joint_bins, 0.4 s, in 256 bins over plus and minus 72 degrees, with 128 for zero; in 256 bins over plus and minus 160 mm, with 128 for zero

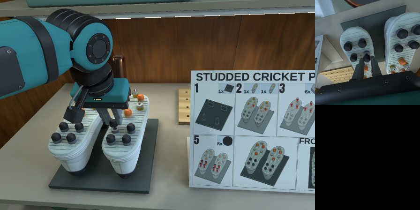R joints 46 -30 123 9 71 -30, 332 -230 177, 30 -9 -95, 30 95 0, 19. Base. Camera -83 -265 478, 82 -15 -55, -21 -98 -5

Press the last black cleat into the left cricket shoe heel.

128 128 129 128 127 128 20 128 128 128
